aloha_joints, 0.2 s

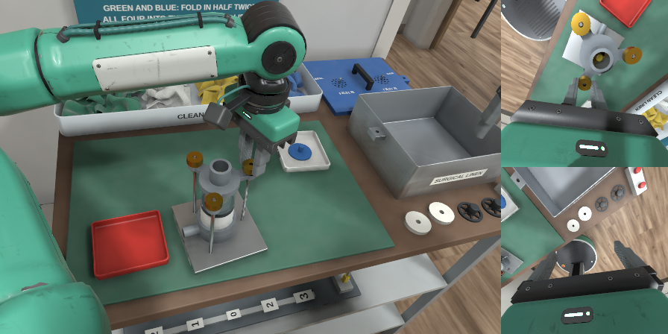R joints 107 44 -87 100 -75 102 -122, 571 -221 259, 0 0 -100, 0 -100 0, 110. L joints 96 49 -83 119 99 -97 30, 487 193 179, 0 -1 -100, 67 74 -1, 23. Torso joints 590. Base. Camera 77 190 591, 70 1 -72, 13 -98 12
[1.683, 0.847, -1.448, 2.083, 1.735, -1.702, 0.516, 0.21, 1.866, 0.774, -1.522, 1.750, -1.315, 1.781, -2.133, 1.00, 0.590, 0.000, 0.000, 0.000]

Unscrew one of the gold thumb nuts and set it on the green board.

[1.715, 0.849, -1.481, 2.080, 1.756, -1.685, 1.008, 0.12, 1.866, 0.775, -1.522, 1.753, -1.316, 1.780, -2.131, 1.00, 0.590, 0.000, 0.000, 0.000]
